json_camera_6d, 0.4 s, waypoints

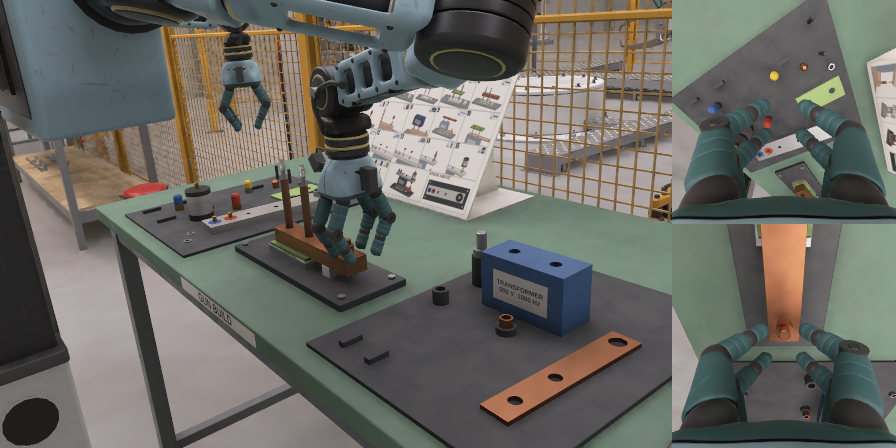R 27 33 857, 8 94 33, 81 -26 52, 30, tips 18 -23 131, 19 23 131, -19 22 131, -19 -22 131. L -193 -222 1329, 9 94 33, 99 -12 6, 28, tips 19 22 131, 19 -22 131, -19 -22 131, -19 22 131. Base. Camera 381, -9 -94 -33
{"right": {"position": [0.027, 0.033, 0.857], "rotation": [-0.575, -0.223, 0.787, 0.814, -0.255, 0.522], "gripper": 0.030, "thumb": [0.018, -0.023, 0.131], "index": [0.019, 0.023, 0.131], "middle": [-0.019, 0.022, 0.131], "ring": [-0.019, -0.022, 0.131]}, "left": {"position": [-0.193, -0.222, 1.329], "rotation": [-0.093, -0.326, 0.941, 0.992, -0.116, 0.057], "gripper": 0.028, "thumb": [0.019, 0.022, 0.131], "index": [0.019, -0.022, 0.131], "middle": [-0.019, -0.022, 0.131], "ring": [-0.019, 0.022, 0.131]}, "base": [0.000, 0.000, 0.000]}

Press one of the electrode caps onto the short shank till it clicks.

{"right": {"position": [0.025, 0.005, 0.847], "rotation": [-0.575, -0.223, 0.787, 0.814, -0.255, 0.522], "gripper": 0.030, "thumb": [0.018, -0.024, 0.131], "index": [0.019, 0.023, 0.131], "middle": [-0.019, 0.023, 0.131], "ring": [-0.019, -0.022, 0.131]}, "left": {"position": [-0.193, -0.222, 1.329], "rotation": [-0.092, -0.326, 0.941, 0.992, -0.116, 0.057], "gripper": 0.028, "thumb": [0.019, 0.022, 0.131], "index": [0.019, -0.022, 0.131], "middle": [-0.019, -0.023, 0.131], "ring": [-0.019, 0.022, 0.132]}, "base": [0.000, 0.000, 0.000]}
